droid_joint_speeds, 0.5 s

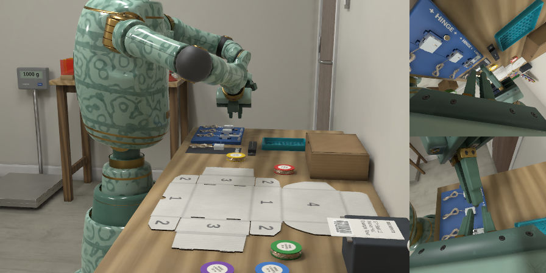R joints 85 43 -99 121 -107 41 -28, 387 -14 908, -1 71 -71, 100 1 0, 19. L joints 78 44 -88 123 95 -51 -53, 386 16 926, 1 -70 -72, 62 -55 55, 10. Torso joints 303. Base. Camera 517 -1730 1252, -13 96 -24, 99 13 0

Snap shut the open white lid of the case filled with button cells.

[0.00, 0.00, 0.00, 0.00, 0.00, 0.00, 0.00, 0.83, -0.01, 0.00, 0.01, 0.01, -0.02, 0.00, -1.12, 0.93, 0.000, 0.000, 0.000, 0.000]
